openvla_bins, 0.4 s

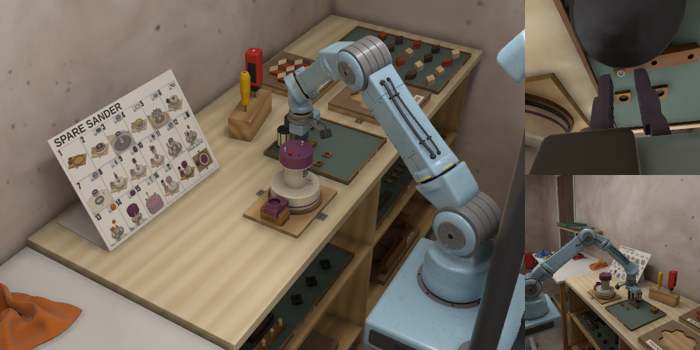R 104 -79 1921, 1 80 59, 54 -50 67, 21. Base. Camera 1948, -1 -80 -60

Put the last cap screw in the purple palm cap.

129 135 136 128 128 128 74 128 128 128
